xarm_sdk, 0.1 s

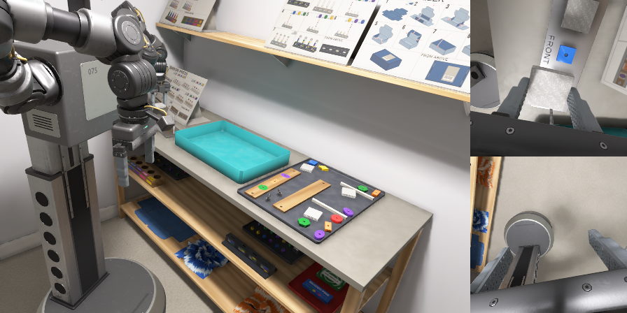R 422 -260 349, 0 0 -100, 13 -99 0, 110. L -130 685 149, 0 0 -100, 56 83 0, 55. Base. Camera 845 -819 733, -29 85 -44, 93 36 9
right.set_servo_cartesian([421.6, -259.9, 349.1, -180.0, -0.2, 7.5])
right.set_gripper_position(850)
left.set_servo_cartesian([-130.0, 685.1, 148.7, 179.9, -0.2, 145.7])
left.set_gripper_position(425)
base.move(0.0, 0.0, 0.0)

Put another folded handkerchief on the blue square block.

right.set_servo_cartesian([420.7, -259.8, 349.5, -180.0, -0.2, 7.5])
left.set_servo_cartesian([-130.9, 690.9, 148.6, 179.9, -0.1, 145.7])
left.set_gripper_position(378)
base.move(0.1, 0.0, 0.0)
